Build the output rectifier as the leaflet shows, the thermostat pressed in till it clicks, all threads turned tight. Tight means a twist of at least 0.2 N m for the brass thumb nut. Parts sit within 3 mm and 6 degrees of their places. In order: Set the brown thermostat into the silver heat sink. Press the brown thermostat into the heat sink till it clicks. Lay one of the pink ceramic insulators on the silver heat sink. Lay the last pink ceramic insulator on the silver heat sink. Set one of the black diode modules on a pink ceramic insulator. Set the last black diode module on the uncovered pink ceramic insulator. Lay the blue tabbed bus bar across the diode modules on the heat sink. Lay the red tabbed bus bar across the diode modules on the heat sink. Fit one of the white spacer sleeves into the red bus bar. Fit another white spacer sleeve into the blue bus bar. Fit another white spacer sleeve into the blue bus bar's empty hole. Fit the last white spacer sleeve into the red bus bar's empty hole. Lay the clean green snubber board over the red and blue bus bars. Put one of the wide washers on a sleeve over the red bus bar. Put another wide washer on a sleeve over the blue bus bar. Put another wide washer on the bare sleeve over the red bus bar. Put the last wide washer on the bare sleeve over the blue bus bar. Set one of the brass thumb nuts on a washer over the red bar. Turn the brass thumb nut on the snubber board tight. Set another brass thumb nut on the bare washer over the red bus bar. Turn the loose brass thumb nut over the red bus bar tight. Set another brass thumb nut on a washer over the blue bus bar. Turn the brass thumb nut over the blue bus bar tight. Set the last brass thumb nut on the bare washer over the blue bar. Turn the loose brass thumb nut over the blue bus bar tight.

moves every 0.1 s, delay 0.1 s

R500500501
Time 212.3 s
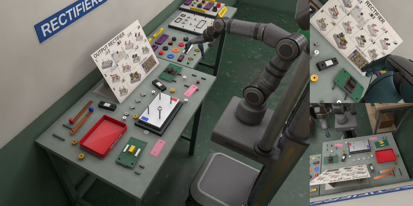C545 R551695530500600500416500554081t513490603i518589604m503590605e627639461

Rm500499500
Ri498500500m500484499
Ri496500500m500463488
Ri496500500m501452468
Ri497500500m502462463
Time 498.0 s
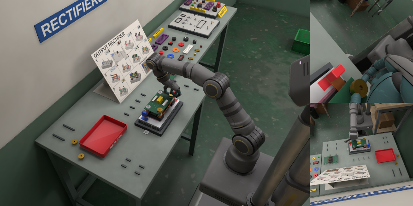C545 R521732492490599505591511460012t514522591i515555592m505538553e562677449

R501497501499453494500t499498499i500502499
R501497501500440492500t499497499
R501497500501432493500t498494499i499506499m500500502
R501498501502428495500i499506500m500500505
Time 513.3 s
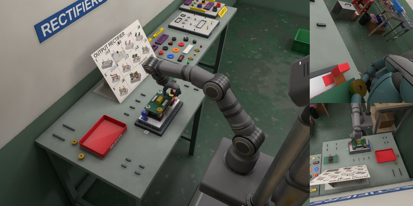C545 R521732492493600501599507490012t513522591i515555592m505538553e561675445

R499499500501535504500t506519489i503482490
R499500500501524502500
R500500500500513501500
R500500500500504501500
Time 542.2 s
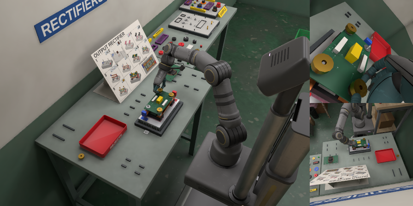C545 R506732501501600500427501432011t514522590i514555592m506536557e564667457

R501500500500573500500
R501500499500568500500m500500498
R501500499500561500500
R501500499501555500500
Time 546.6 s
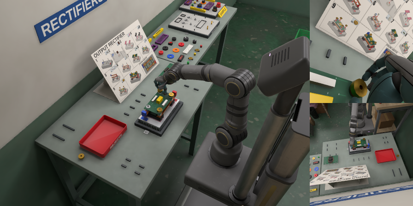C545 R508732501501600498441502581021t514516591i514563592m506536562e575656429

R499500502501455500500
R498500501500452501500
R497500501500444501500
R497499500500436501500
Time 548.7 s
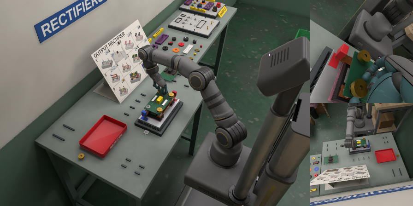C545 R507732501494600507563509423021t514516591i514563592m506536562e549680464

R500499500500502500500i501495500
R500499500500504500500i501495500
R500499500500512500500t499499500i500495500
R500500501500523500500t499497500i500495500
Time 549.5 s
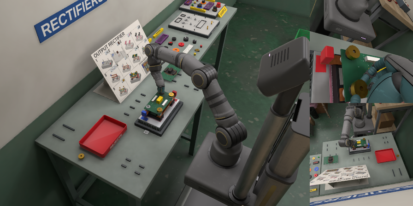C545 R507732501499600507516507402013t514520590i515555591m506536561e552679465

R499499502494574502500t501509498i502490496m500500497
R500499502496575502500i501490496m500500497
R500499501498575501500
R501499501499575501500m500500497
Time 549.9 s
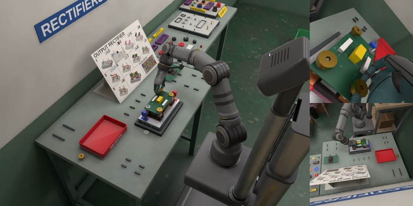C545 R507732501500600501434501425011t514522590i515554592m506537557e562670461

R501499501500574500500
R501499501500573500500
R501499501500567500500t501508497m500500498
R501499501500561501500
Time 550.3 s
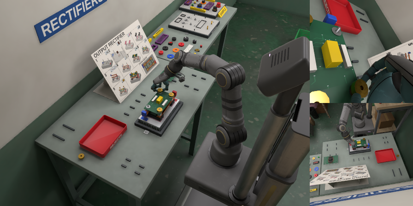C545 R507732501501600500400501502011t514522591i515554592m506537555e570660443

R501500501501555501500
R501500500501550500500
R501499500501545500500m500501499
R501499500500543500500
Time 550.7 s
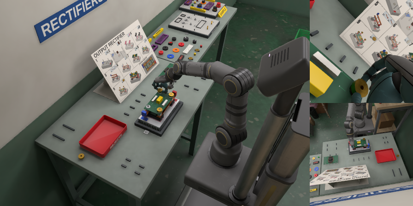C545 R507732501501600499418501557011t514523590i514555592m506537553e575657431

R500500500500543500500
R500500500501545500500
R501499500502547499500
R501499500502554499500
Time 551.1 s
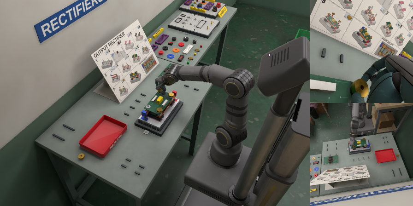C545 R507732501500600498464502593011t514523590i514555592m506538553e574657429

R501499500501563499500
R500499500501570499500
R500499500501573499500
R500499500501574498500
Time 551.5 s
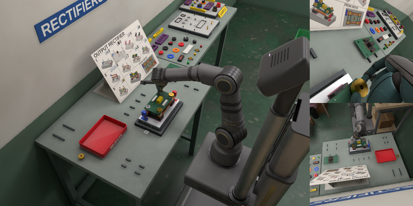C545 R508732501499600498536502593011t515523590i514555592m506538553e567659436

R500499500500574499500
R500499500500574500500
R500500499499574503500
R500500499500574505500
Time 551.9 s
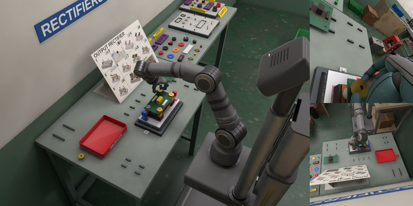C545 R507732501498600499591502542011t515523590i514555592m506538553e552668448

R499500499500573506500
R499499500500556505500
R500499500500532503500
R500499500
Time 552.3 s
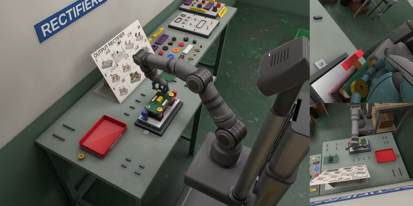C545 R507732500492600504590508456011t515522591i515554592m506538553e545677457

hold
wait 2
Rt499508497i502490495
hold
hold
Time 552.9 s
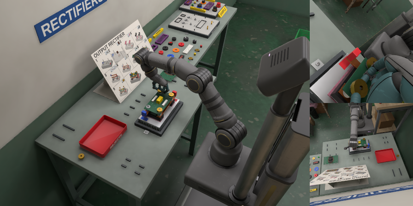C545 R507732500492600504587509452011t514522591i515554592m506538553e545677458

hold
hold
hold
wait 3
R500499500500498500500t500505498i501494497
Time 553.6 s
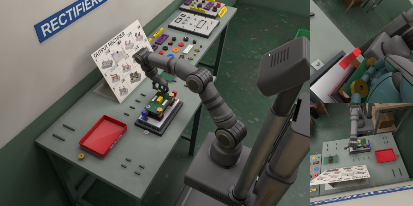C545 R507732500492600504587509452011t514522591i515554592m506538553e545677458

R500499500500495499500t500501500i500499500
R500499500500483498500t500499500i500501500
R501498500500470497500t500498500i500501500
R501498500500452496500t499498499i500502499
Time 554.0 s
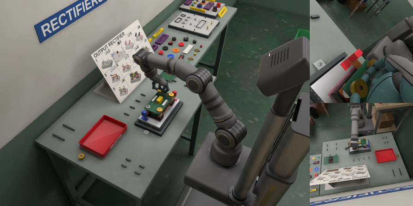C545 R507732500493600503592508462013t515521591i515556592m506538553e545677457

R501497501500439494500t499497500e513479480
R501497501501431494500t498494500i499506500m500499503
R501498501501428495500t499494500i499506500m500499506
R501499501501428497500t499498499i499504500m500498506
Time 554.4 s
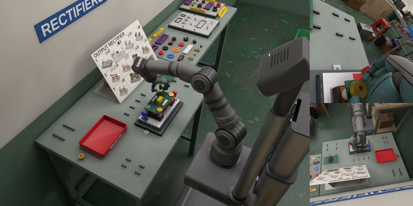C545 R507732501497600500598503520018t514518591i514559592m506537553e549670451

R500499501501427499500t500501499m500500505
R500499501501427500500m500500504
R500500501500428500500m500501503
R500500500500431500500
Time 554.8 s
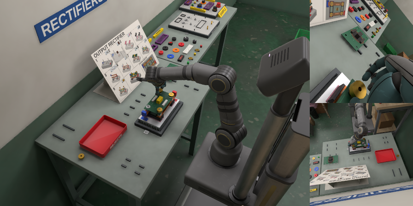C545 R508731501499600500548500588021t513516590i514563592m506536560e562660439

R500500500500435500500m500500501
R499500501500442501500
R499499502500449501500
R499499503501454501500
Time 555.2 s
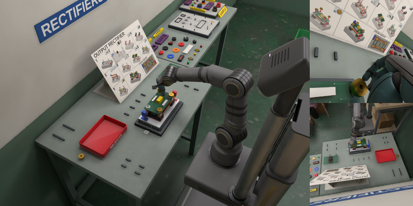C545 R508732500500600499465501594020t513517590i514563592m506536562e574657429

R499499502501456500500
R499500502501456500500
R498500502500455500500
R498499501500452501500
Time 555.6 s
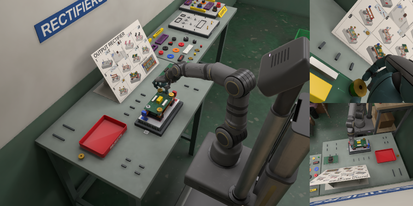C545 R508732501501600499427501568020t513517590i514563592m506536562e575657430

R498499501500444501500
R497499500500436501500
R497499500500429501500
R498500500500427501500
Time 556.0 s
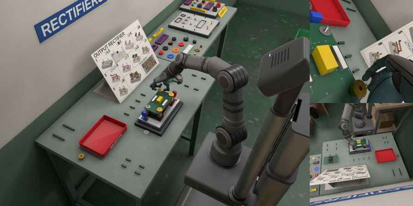C545 R507731501501600500400501502020t513517590i514563592m506536562e571658438

R499500500500426501500
R500500499499427500500
R500500499500427499500
R501500498501428499500
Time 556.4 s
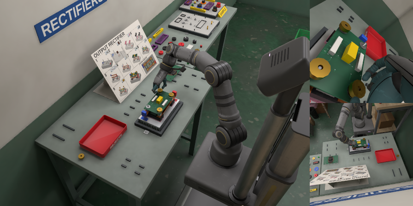C545 R507731501501600500434501425020t513517590i514563592m506536562e562667456

R501501498504428499500
R501501499506428499500
R501501499507428500500
R501501499505431501500
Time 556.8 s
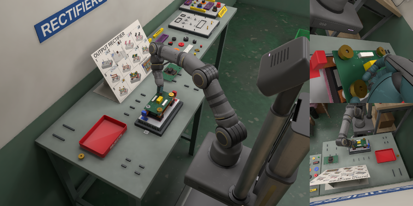C545 R507732501500600505504505400020t513517590i514563592m506536562e552678465

R500500499502451501500
hold
R500500500500492500500
hold
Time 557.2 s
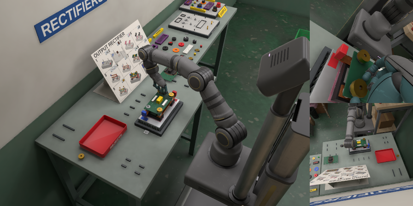C545 R507732501495600507562509422020t513517590i514563592m506536562e548680463

hold
R500499500t500502500i500497500
R500499500500501500500t501505500i501495500
R500499500500502500500
R500500500500504500500i501495500
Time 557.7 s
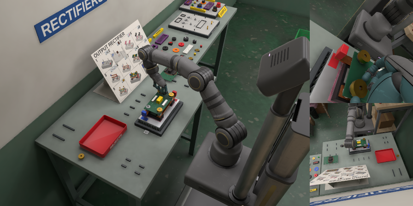C545 R507732500495600507563509423018t513518590i514560592m506536562e548679463

R500500500500512500500t500498500i501495500
R500500500500523500500t500497500i501495500
R500500501498540499500t500502499i500497499
R499500502496555499500t501511497i501491495m500500498
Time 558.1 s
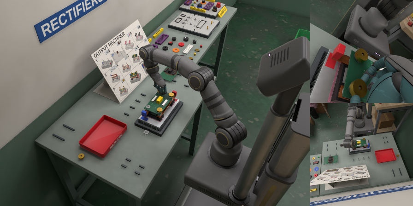C545 R507732500496600507553509416015t514518590i515555592m506536562e548679463

R499500502494566499500t501517494i502486491m500500497
R499499502494570500500t502518493i503483490
R500499502495571501500m500500497
R500499502497571502500t502519492i504481489m500500497
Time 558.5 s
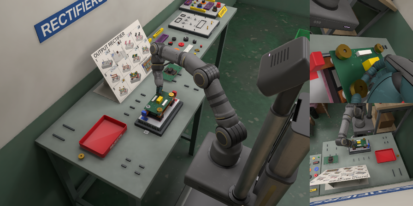C545 R507732501500600505496505400012t514521590i514555591m506536560e555676464

R501499501498571501500
R501500501499572501500i502480488m500500497
R501500501500572500500
R501500501500571500500
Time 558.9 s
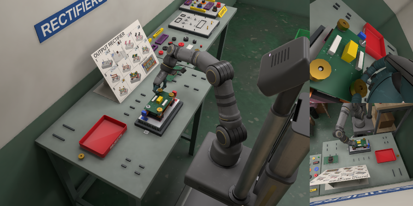C545 R507732501501600500417501445011t513522590i515555592m506536556e565665453

R501500500500571500500i504480487m500500498
R502500500500569500500
R502500500500561500500
R501500500501552500500
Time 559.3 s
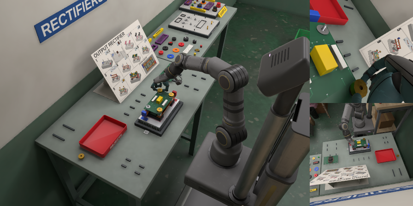C545 R507732501501600499404501526011t513523590i515555592m506536554e572658436

R501501499501545500500m500501499
R500501499501542500500
R500501499500541500500
R500501499500542500500
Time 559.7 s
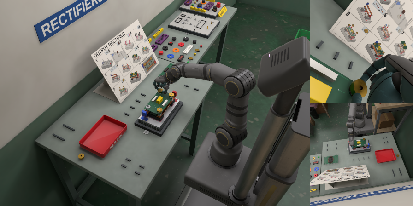C545 R508732501501600499430501571011t513523590i515555593m506537553e575657429

R500500499501546500500
R500500499501555499500
R500500500501562499500
R500500500501565499500
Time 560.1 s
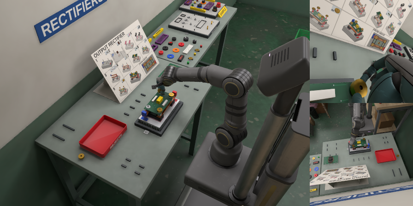C545 R508732501499600498483502598011t513523590i515555593m506537553e573657430

R500499500501561499500
R500499499501555499500
R500500499500549499500
R500500499500544499500
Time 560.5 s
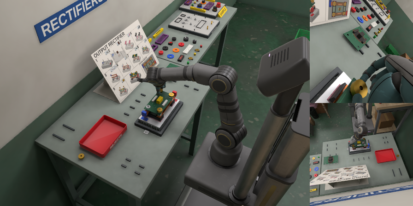C545 R508732501498600500552501585011t512523591i516555593m506537553e562661439

R500500499500540499500t505518491
R500500499500538500500
R500500499500535500500
R500500499499527500500
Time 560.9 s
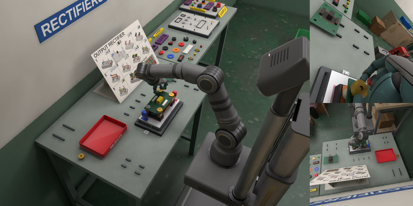C545 R508732501499600500584501555011t511523591i516556593m506537553e552666446

R500500499499520500500
R500500499499515501500t509518491
R500500499500513501500
R500499500500497500500
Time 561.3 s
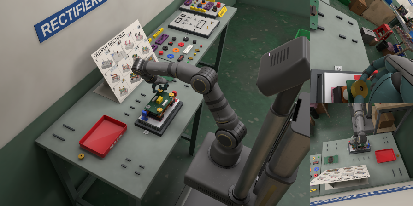C545 R507732501498600500597501525011t509523591i516556593m506537553e548670450

hold
hold
hold
hold
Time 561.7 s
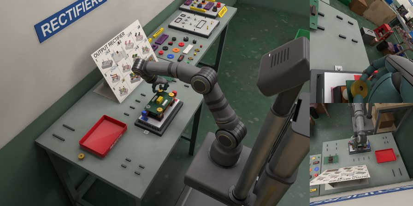C545 R507732501499600500596501527011t510523591i516555593m506537553e548670449

Rt506512495i501485492
Rt502503499i500496498
R500499500t500499500i500501500
Rt500498500i501502500
Rt500497500
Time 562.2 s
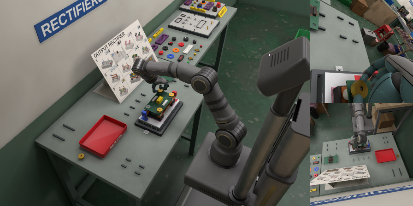C545 R507732501498600500596501528012t510523591i516556593m506537553e548670449

Rt500497500i500503500
Rt500493500i499507499m500499502
Rt502494500i498507499m500500505
Ri498505499m500500506
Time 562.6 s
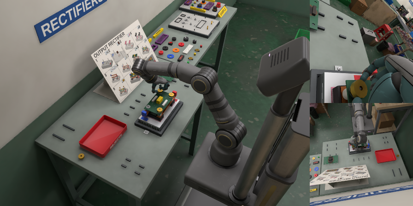C545 R507732501498600500596501527020t510517591i516561593m506537554e548670449

Rt503499500i498502499m500500505
R501495500500499500500m500500505
R504482498500494500500
R507472492500484500500
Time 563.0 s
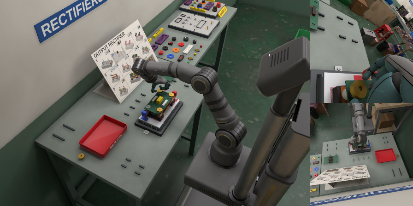C545 R508731501499600500596501528024t513514591i514565592m506537560e548670449

R509475476500465500500
R505486461500448500500m500500501
R493497450500437499500
R479503446500433499500
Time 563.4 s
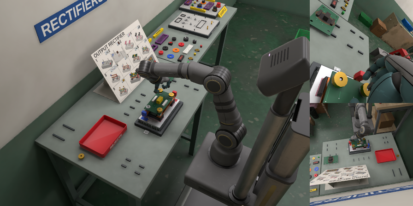C545 R509724492498600499576502565024t513515591i513565591m506537562e558662440

R466506444500432499500
R458508443500432500500
R451509441500433500500
R445511440500435500500
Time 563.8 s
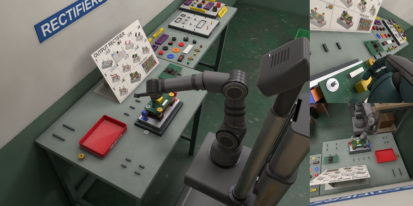C545 R498726473500600499505501600024t513515591i513565591m506537562e571657427

R440513441500438500500
R437514442499443501500
R435515444499450501500
R433516445499456501500
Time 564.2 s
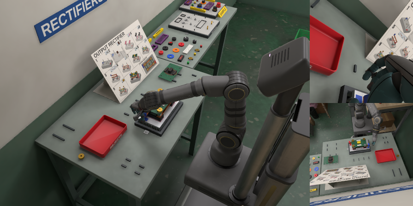C545 R478731452501600500437500578024t513515591i513565591m506537562e571657426

R430518447499462501500
R429520450499468501500
R427522454499475501500
R426524458499481501500
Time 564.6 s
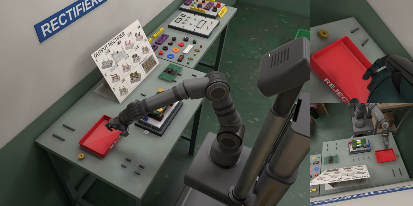C545 R454736434501600501410501543024t513515591i513565591m506537562e555662431

R424526464499486501500
R426529472499491501500
R434529485
R449526495500499501500
